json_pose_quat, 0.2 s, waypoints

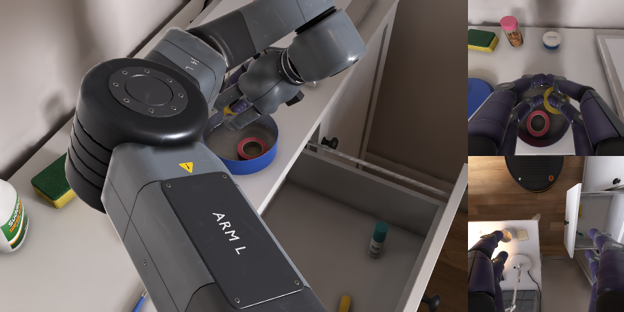R 524 104 1112, 0 0 -100, 0 100 0, 151, tips 22 -87 176, 22 87 176, -22 87 176, -22 -87 176. L 639 688 887, 1 67 -74, 100 -1 1, 0, tips 22 7 176, 22 -9 176, -22 -12 177, -22 12 177. Camera -13 287 1629, 56 34 -75, 49 -87 -2
{"right": {"position": [0.524, 0.104, 1.112], "rotation": [0.000, 0.000, -1.000, 0.000], "gripper": 0.151, "thumb": [0.022, -0.087, 0.176], "index": [0.022, 0.087, 0.176], "middle": [-0.022, 0.087, 0.176], "ring": [-0.022, -0.087, 0.176]}, "left": {"position": [0.639, 0.688, 0.887], "rotation": [0.251, -0.663, -0.657, -0.257], "gripper": 0.000, "thumb": [0.022, 0.007, 0.176], "index": [0.022, -0.009, 0.176], "middle": [-0.022, -0.012, 0.177], "ring": [-0.022, 0.012, 0.177]}}

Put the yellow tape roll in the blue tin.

{"left": {"position": [0.639, 0.683, 0.883], "rotation": [0.253, -0.660, -0.660, -0.255], "thumb": [0.022, 0.004, 0.175], "index": [0.022, -0.005, 0.174], "middle": [-0.022, -0.005, 0.174], "ring": [-0.022, 0.005, 0.174]}}
